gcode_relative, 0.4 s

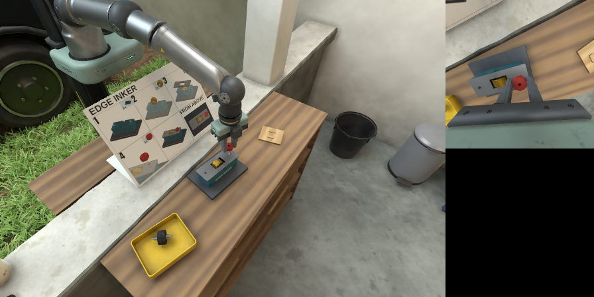R 758 2 104, 0 0 -100, 33 94 0, 29. Base. Camera 1079 -460 732, -40 53 -75, 80 60 0

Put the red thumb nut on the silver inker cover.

G91 G1 X1.5 Y3.2 Z-6.7 A0.0 B0.2 C0.5 S0.4
